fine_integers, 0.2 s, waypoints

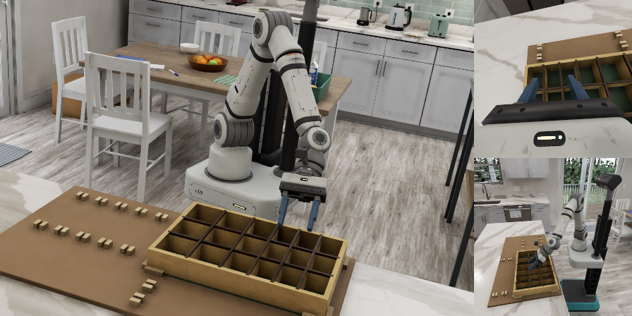R 485 429 177, 73 21 -66, 20 -98 -9, 60. Base. Camera 1666 880 835, -82 -44 -38, -50 86 11
48521,42918,17725,-27101,-2190,-12155,6039,0,0,0

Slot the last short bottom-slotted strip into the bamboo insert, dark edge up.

done
